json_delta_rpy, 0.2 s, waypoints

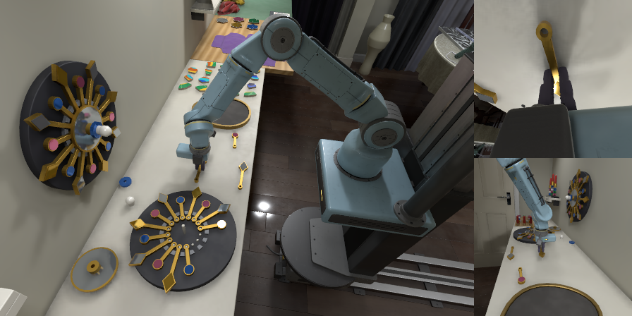R 604 80 816, 0 0 -100, 100 0 0, 9. Base. Camera 435 662 1514, 5 -68 -73, -99 -14 6

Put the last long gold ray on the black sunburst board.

{"arm": {"position": {"x": -3.5, "y": 8.8, "z": 21.8}, "rotation": {"roll": 0.0, "pitch": 0.0, "yaw": -3.0}, "grip": 0.00}, "base": {"forward": -0.1, "left": 0.0, "turn_left": 0.0}}
